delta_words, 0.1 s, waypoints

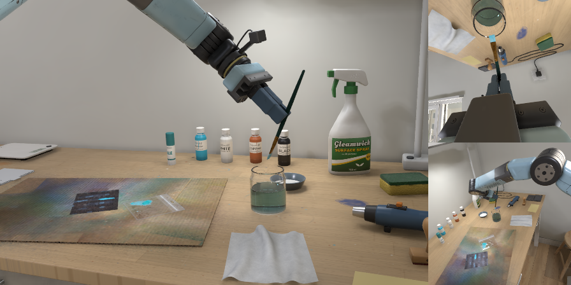R 124 151 858, 61 68 -40, 55 0 83, 8. Camera 357, -1 23 97, 100 5 0

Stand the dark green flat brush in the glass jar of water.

R left 8 down 36 away 5 tipaway 0 close 8
